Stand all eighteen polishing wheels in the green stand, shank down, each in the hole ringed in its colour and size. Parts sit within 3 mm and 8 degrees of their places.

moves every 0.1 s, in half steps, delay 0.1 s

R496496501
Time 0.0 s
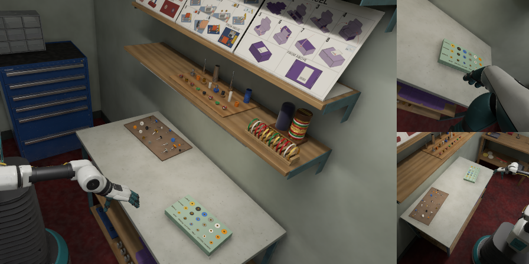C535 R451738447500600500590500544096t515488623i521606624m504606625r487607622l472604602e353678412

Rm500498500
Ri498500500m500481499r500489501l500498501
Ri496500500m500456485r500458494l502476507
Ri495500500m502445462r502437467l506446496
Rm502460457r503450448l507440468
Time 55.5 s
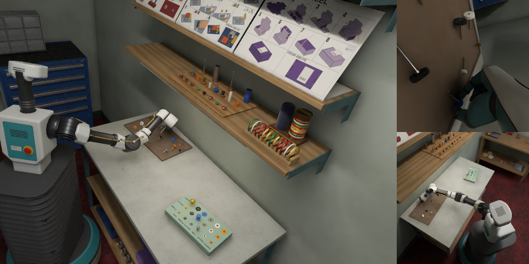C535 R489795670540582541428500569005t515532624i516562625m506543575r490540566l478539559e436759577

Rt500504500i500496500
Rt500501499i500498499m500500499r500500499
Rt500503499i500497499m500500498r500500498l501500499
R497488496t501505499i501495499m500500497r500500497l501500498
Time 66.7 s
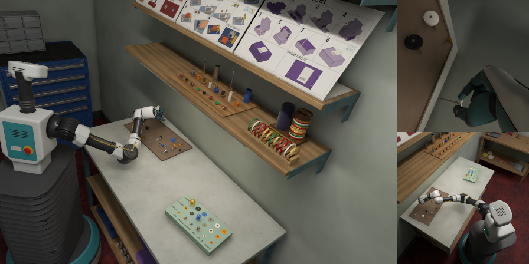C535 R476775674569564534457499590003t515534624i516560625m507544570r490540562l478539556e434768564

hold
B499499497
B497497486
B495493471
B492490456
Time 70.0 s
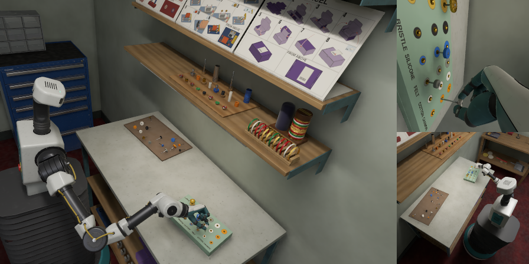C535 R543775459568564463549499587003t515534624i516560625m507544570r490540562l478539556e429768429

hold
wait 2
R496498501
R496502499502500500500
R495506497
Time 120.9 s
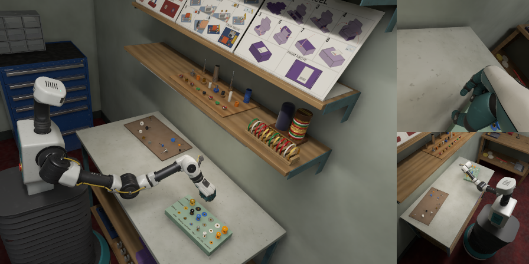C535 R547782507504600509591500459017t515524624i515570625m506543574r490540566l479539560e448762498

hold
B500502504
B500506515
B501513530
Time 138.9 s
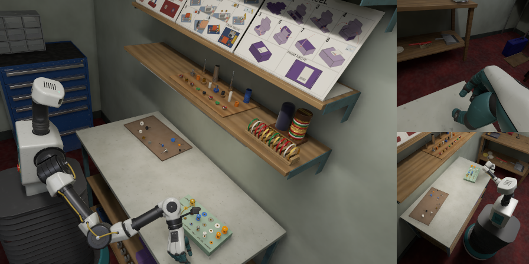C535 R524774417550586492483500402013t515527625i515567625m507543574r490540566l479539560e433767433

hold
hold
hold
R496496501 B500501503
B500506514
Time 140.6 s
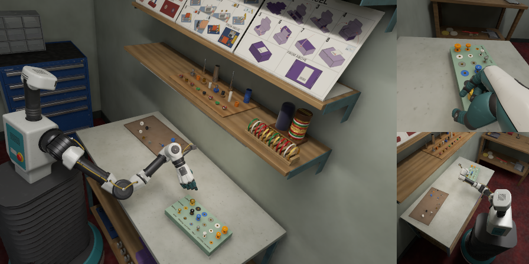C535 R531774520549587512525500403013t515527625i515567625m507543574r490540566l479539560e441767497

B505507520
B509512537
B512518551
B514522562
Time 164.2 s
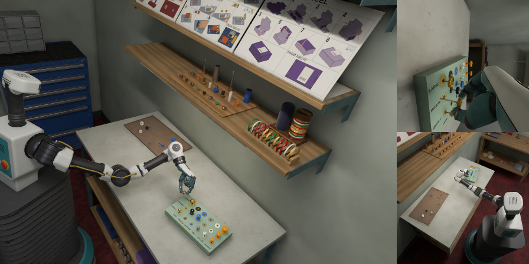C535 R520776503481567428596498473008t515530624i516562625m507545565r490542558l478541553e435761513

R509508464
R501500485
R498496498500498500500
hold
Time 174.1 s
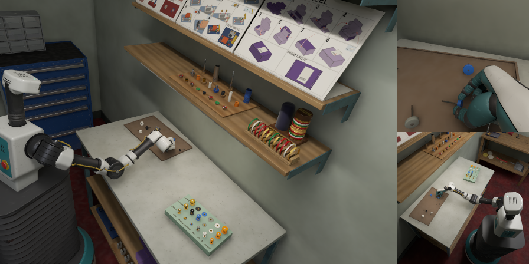C535 R482794625458577548575499566004t515532624i516559625m507544571r490540563l479539557e421771536

R498492498
R499474494
R501450485496502499500
R509428453487506496500
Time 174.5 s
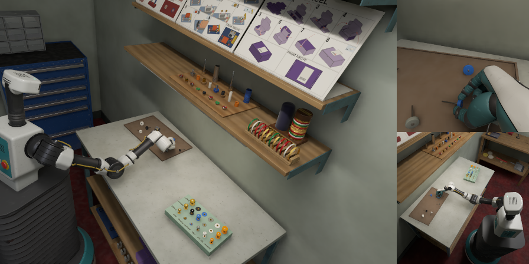C535 R482792625458577548575500566004t515532624i516559625m507544570r490541563l479540556e421770536

R519422421478512494500
R529428392472516493500
R534440383468518494500
R535452379466518493500
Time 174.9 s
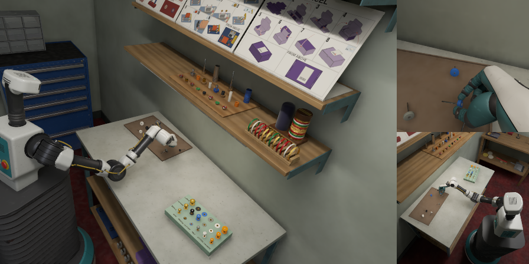C535 R487779609465585540581506559004t515532624i516559625m507544570r490541563l479540556e426769527

R534460377466520493500
R534466375464520491500
R536468372464520491500
R536472372464518493500
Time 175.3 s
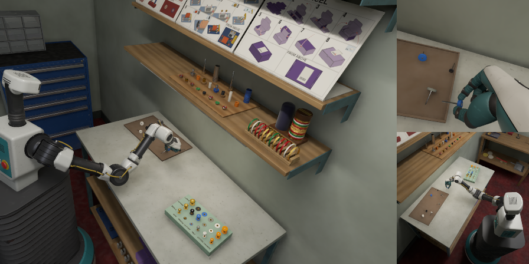C535 R494772585475594523588513545004t515532624i516559625m507544570r490541563l479540556e432765517

R536476372464518493500
R536478372464520491500
R536480374464520491500
R536484374466520493500
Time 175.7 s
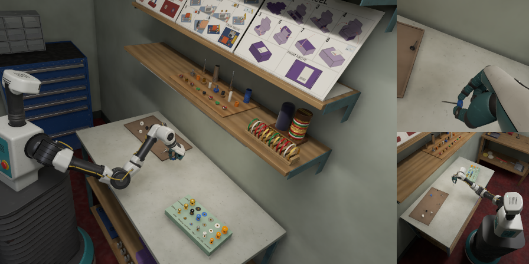C535 R501769562481598506594516531004t515532624i516559625m507544570r490541563l479540556e435762510

R536486374464520493500
R536490374464520491500
R536490374464520491500
R536494372464520491500
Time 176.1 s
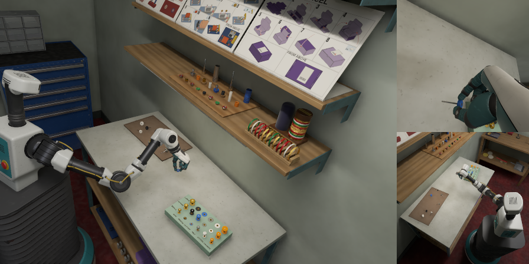C535 R510766534486597483598516512004t515532624i516559625m507544570r490541563l479540556e438757498

R536496374465520491500
R536500374465520491500
R537504372464520491500
R536510374464520491500
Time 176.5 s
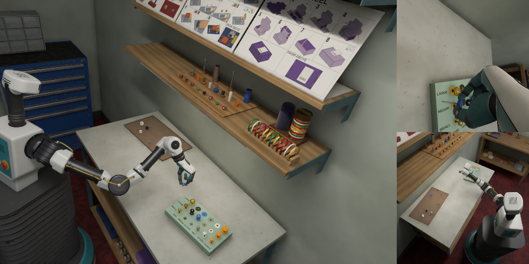C535 R517766512487593465599512497004t515532624i516559625m507544570r490541563l479540556e438755492

R536516376465520491500
R537524378465518491500
R534534385467518490500
R523542414474512493500
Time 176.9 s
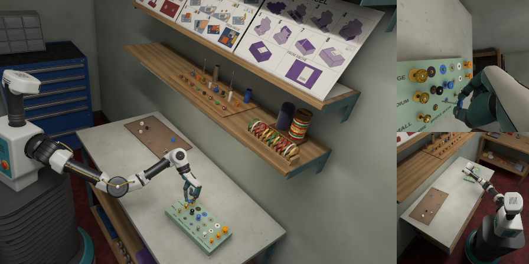C535 R526770484486581444598504480004t515532624i516559625m507544570r490541563l479540556e438754487

R512544449485508495500
R502530477
hold
hold
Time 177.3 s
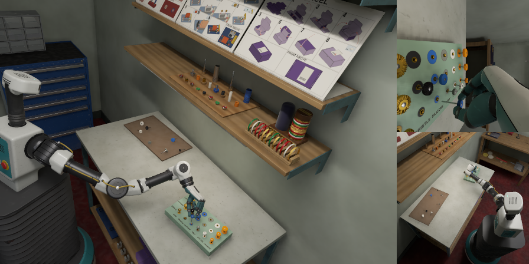C535 R529777474484576437597499475004t515532624i516559625m507544570r490541563l479540556e437756487

hold
R496496499498500500500
hold
hold
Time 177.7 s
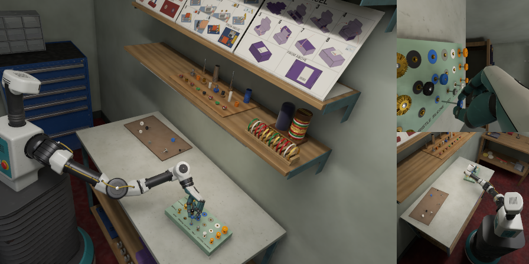C535 R529777474485576437597499475004t515532624i516559625m507544570r490541563l479540556e437756487

hold
R496498499502500498500
R496502499501500496500
R496506501501500494500
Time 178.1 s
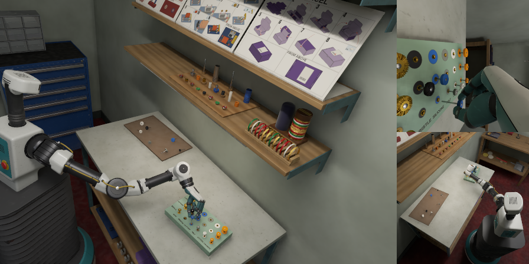C535 R529778474485576437597498475004t515532624i516559625m507544570r490541563l479540556e437756487

R496506501501500494500
R496504499
R496504499
R496504499
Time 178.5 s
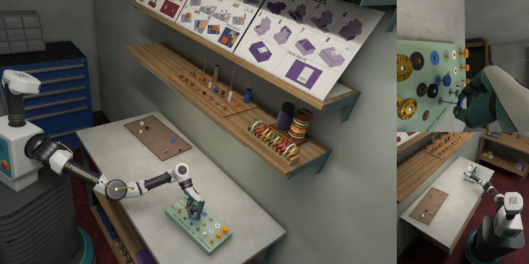C535 R529780474487577437597495475004t515532624i516559625m507544570r490541563l479540556e436757485

R496504499
R496502499
R494504499
R494506499
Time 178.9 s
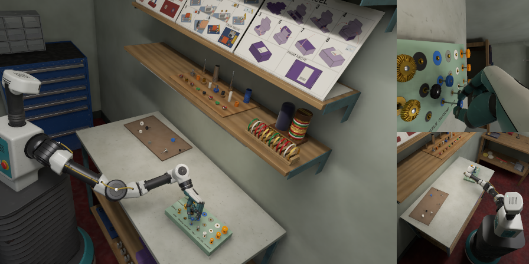C535 R529781474487577437597495475004t515532624i516559625m507544570r490541563l479540556e436757485

R496508499
R496508499
R496508499
R495508497
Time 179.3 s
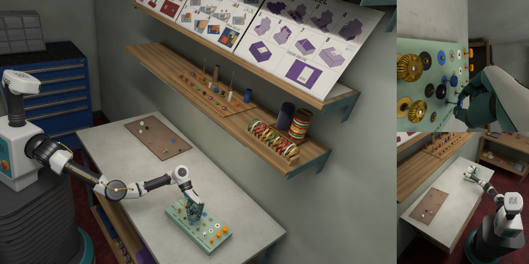C535 R529784474487577437597495475004t515532624i516559625m507544570r490541563l479540556e435758485

R496508499
R496504499
hold
hold
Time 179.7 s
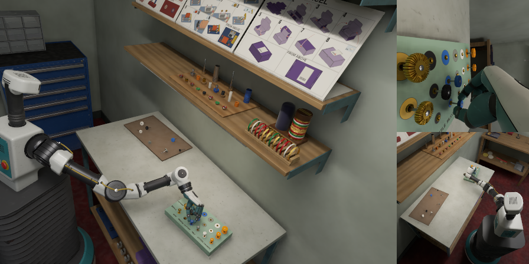C535 R529785474487577437597495475004t515532624i516559625m507544570r490541563l479540556e435759485

Rt501502500r500500499
R496494499t500501500i500499500
R496492499t500499500i500501500r500500501
R494488499t500497500i500504500r500500501
R493474506502500500500t500495500i499505500
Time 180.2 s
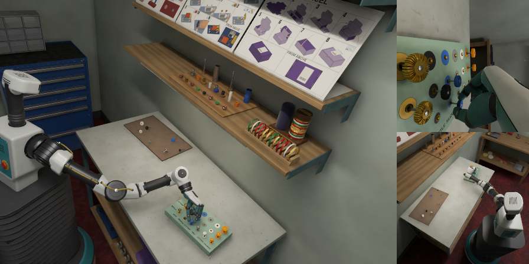C535 R529785474487577437597495475006t514530624i516560625m507544570r490541563l479540556e435759485

R487462519504498499500t500492500i499510500m500500502r500500501l500500501
R477462558512496498500t500495500r500500502l500500502
R462476595520494496500m500500502
R453488620524492497500t501500500m500500502r500500502
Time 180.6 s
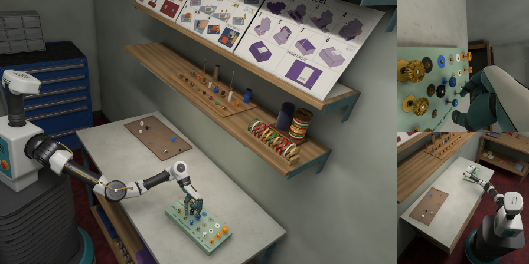C535 R526779484490581442597496477018t514524624i515569625m507544572r490541564l479540558e435758484

R450494624524494497500m500500502l500499501
R449494622524494497500
R449496622526494497500
R448496619526494497500l500500501
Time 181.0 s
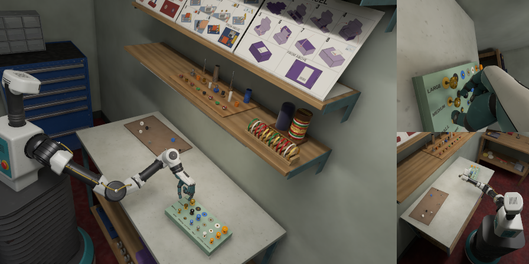C535 R518779506494588454598496481018t515524624i515570625m507543573r490541566l479539559e434763489

R447498621526494497500m499500501
R445498621526494497500
R444500619526494499500
R444500617526494499500
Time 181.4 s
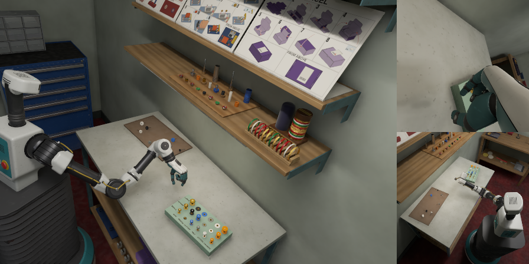C535 R507780533498596472599498485018t515524624i515570626m506543574r490541566l479539560e430771503

R442500618526494497500
R440500618526494497500
R440500616526494499500
R439500614526494499500
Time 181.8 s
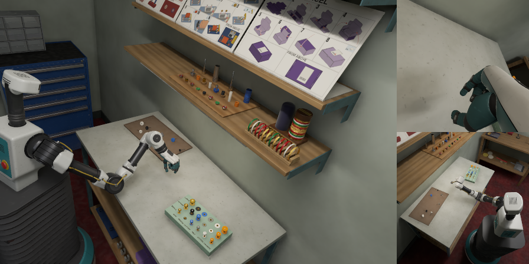C535 R496781557501599489599498488018t515524624i515570626m506543574r490541566l479539560e423777519

R439502612526496499500
R437502613528496496500
R435502615528496496500
R435504613528496498500
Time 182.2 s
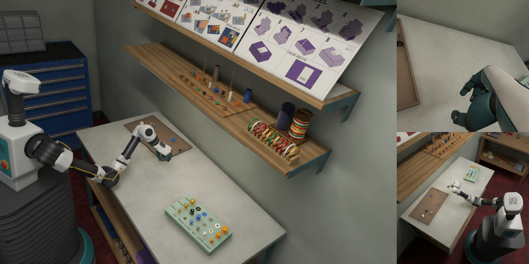C535 R484782580502600507600498491018t515524624i515570626m506543574r490541566l479539560e412782533

R433504613528496498500
R433506611528496498500
R430504610528494498500
R430506610531494500500
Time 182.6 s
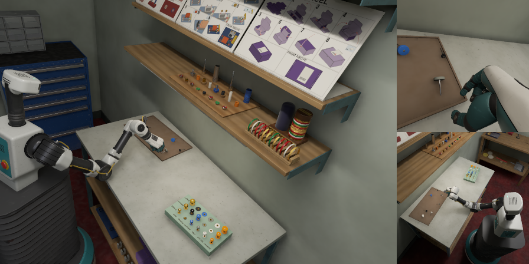C535 R473783601503597523600499493018t515524624i515570626m506543574r490541566l479539560e403783543

R432506606531496500500
R442506587524498499500
R457504562516498499500
R476502531510498500500
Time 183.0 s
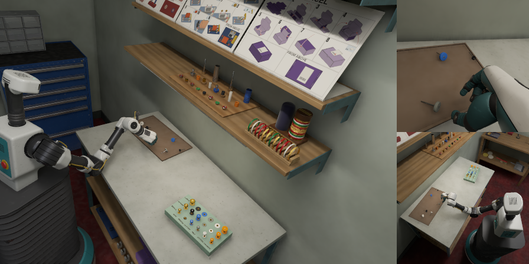C535 R460785622502591541600499496018t515524624i515570626m506543574r490541566l479539560e388784552

R490498510
R498496500
hold
hold
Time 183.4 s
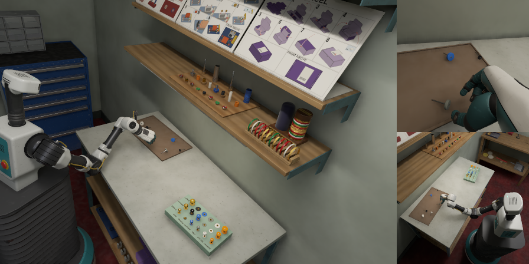C535 R459785623502590543600500496018t515524624i515570626m506543574r490541566l479539560e387784553

hold
R498508513
R499520527
R498532533498502500500
R499534525
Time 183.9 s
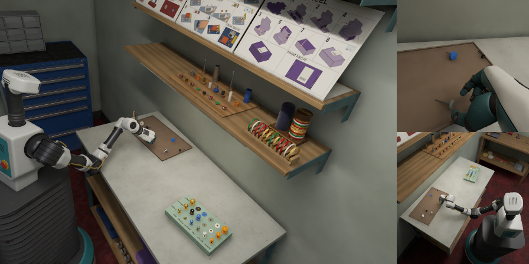C535 R459789627502591542600500496018t515524624i515570626m506543574r490541566l479539560e386783554

R498528513
R498518502
R498506500
hold
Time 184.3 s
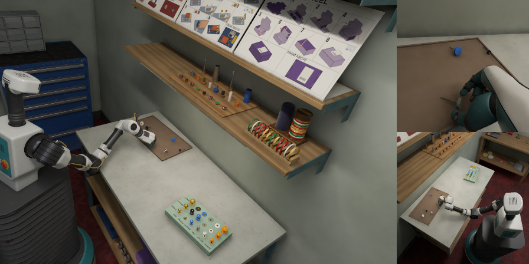C535 R459794629502591542600500495018t515524624i515570626m506543574r490541566l479539560e386784554

hold
R498496498
hold
Rt500505500i500494500
hold
Rt500505500i500494500
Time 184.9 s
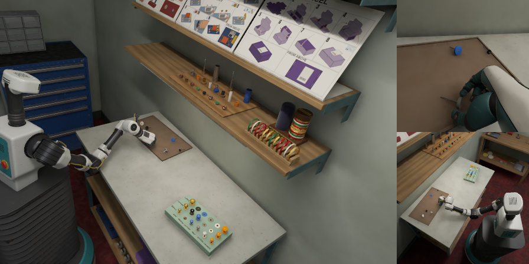C535 R459794629502591542600500495012t515527624i515566626m506543574r490541566l479539560e386784554

Rt500504500i501494500
Rt500504500i501494500
Rt500501499i500497499
Rt500505498i500494498m500500499r500500499l500500499
